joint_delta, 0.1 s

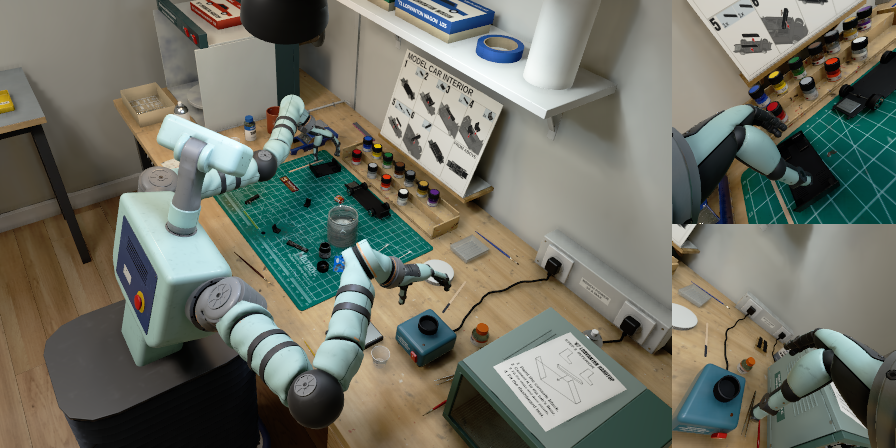R joints 139 117 -101 136 86 -87 96, 504 -379 999, 30 -10 -95, 89 -32 32, 81, tips 13 -10 103, 18 89 104, 3 90 105. L joints 99 19 89 52 2 -107 -14, 730 368 842, -4 -31 -95, -99 14 0, 65, tips 13 1 105, 17 -78 106, 4 -76 105. Torso joints 109. Base. Camera -113 -933 1889, 43 62 -66, 84 -54 3

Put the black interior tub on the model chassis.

Rt500500500 L499505500494500502499510t500506500i501493499m500491500
